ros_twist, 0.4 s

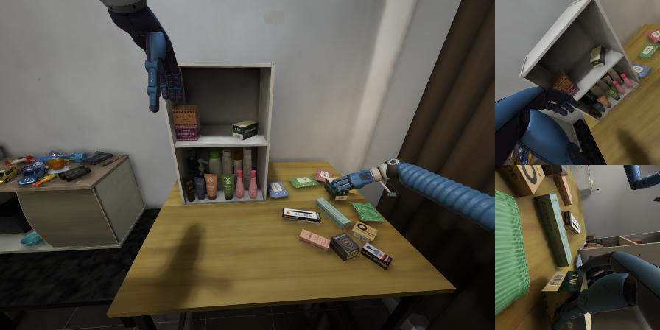R 848 -511 56, 53 33 -78, -27 94 21, 66, tips 15 2 144, 23 84 142, 6 83 142, -11 84 137. L 550 129 518, 0 0 -100, -100 0 0, 116, tips 15 27 139, 23 -111 142, 6 -111 142, -10 -112 137. Camera 147 -9 574, 88 -6 -46, -7 -100 1

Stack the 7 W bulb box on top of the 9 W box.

right_twist: {linear: {x: -0.008, y: 0.027, z: 0.117}, angular: {x: 0.00, y: 0.00, z: 0.00}}
right_gripper: {position: 0.051}
right_thumb: {thumb_x: 0.000, thumb_y: 0.000, thumb_z: 0.000}
right_index: {index_x: 0.000, index_y: 0.000, index_z: 0.000}
right_middle: {middle_x: 0.000, middle_y: 0.000, middle_z: 0.000}
right_ring: {ring_x: 0.000, ring_y: 0.000, ring_z: 0.000}
left_twist: {linear: {x: 0.000, y: 0.001, z: 0.000}, angular: {x: 0.00, y: 0.00, z: 0.00}}
left_gripper: {position: 0.116}
left_thumb: {thumb_x: 0.000, thumb_y: 0.000, thumb_z: 0.000}
left_index: {index_x: 0.000, index_y: 0.000, index_z: 0.000}
left_middle: {middle_x: 0.000, middle_y: 0.000, middle_z: 0.000}
left_ring: {ring_x: 0.000, ring_y: 0.000, ring_z: 0.000}
